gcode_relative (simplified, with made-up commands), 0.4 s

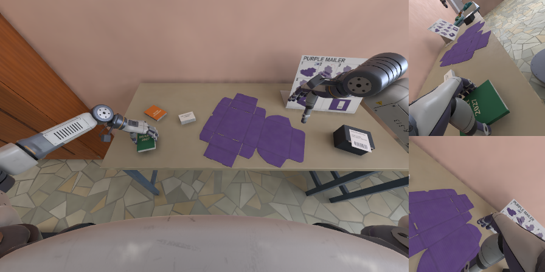R 512 -357 1039, 0 0 -100, 100 0 0, 96, tips 15 -12 123, 21 106 124, 4 106 125, -13 107 122, -28 104 102. L 509 297 826, 0 0 -100, -25 97 0, 80, tips 15 1 125, 21 -94 125, 4 -95 125, -12 -94 122, -28 -92 108. Base. Head 0 54. Camera 123 0 1402, 58 0 -81, 0 -100 0

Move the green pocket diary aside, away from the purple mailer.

T2 G91 G1 X4.3 Y57.7 Z-0.5 A0.1 B-0.1 C-6.1 S65.6
